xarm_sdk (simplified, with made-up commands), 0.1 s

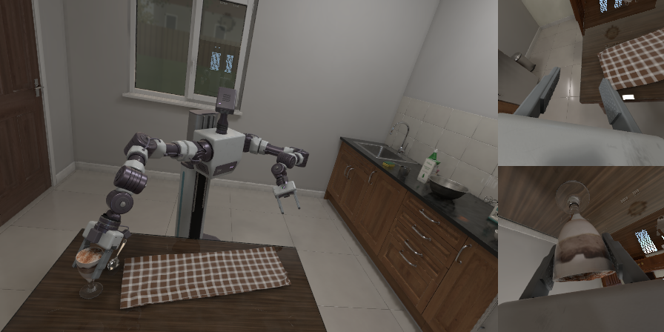R 364 -848 141, 15 -53 -83, 96 27 0, 72. L 607 -44 197, 75 -48 -46, -67 -55 -50, 70. Camera 1066 -1094 832, -54 75 -38, 76 63 18
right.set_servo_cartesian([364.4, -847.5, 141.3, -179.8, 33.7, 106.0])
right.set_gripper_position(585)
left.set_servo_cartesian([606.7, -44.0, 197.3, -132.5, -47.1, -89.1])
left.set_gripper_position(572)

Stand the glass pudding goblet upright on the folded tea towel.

right.set_servo_cartesian([383.6, -814.0, 148.9, -180.3, 33.7, 113.2])
right.set_gripper_position(498)
left.set_servo_cartesian([606.5, -43.9, 197.3, -132.4, -47.1, -89.1])
